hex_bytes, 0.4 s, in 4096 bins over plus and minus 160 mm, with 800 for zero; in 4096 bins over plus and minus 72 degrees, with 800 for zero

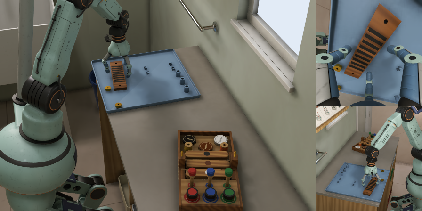R -166 1147 1737, 0 100 0, 99 0 17, 94, tips 0 -55 147, 48 28 146, -47 27 146. Base. Camera 1189, 0 61 79, 100 0 0

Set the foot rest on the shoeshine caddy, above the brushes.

8027FF8D8800800800561800800800800800800800800800800800800
